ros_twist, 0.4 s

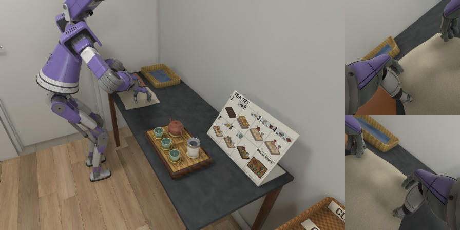R 372 -241 791, 2 0 -100, 100 -1 2, 70, tips 15 4 124, 21 89 125, 4 90 125, -12 90 122. L 372 -55 790, 1 1 -100, -100 0 -1, 70, tips 15 -4 125, 21 -89 125, 4 -89 125, -12 -90 121. Base. Camera -65 -1518 1636, 38 72 -59, 89 -45 3

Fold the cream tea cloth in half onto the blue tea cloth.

right_twist: {linear: {x: 0.000, y: 0.001, z: -0.013}, angular: {x: 0.00, y: 0.00, z: 0.00}}
right_gripper: {position: 0.071}
right_thumb: {thumb_x: 0.000, thumb_y: 0.000, thumb_z: 0.000}
right_index: {index_x: 0.000, index_y: 0.000, index_z: 0.000}
right_middle: {middle_x: 0.000, middle_y: 0.000, middle_z: 0.000}
right_ring: {ring_x: 0.000, ring_y: 0.000, ring_z: 0.000}
left_twist: {linear: {x: 0.001, y: 0.001, z: -0.013}, angular: {x: 0.00, y: 0.00, z: 0.00}}
left_gripper: {position: 0.070}
left_thumb: {thumb_x: 0.000, thumb_y: 0.000, thumb_z: 0.000}
left_index: {index_x: 0.000, index_y: 0.000, index_z: 0.000}
left_middle: {middle_x: 0.000, middle_y: 0.000, middle_z: 0.000}
left_ring: {ring_x: 0.000, ring_y: 0.000, ring_z: 0.000}
cmd_vel: {linear: {x: 0.000, y: 0.000}, angular: {z: 0.000}}
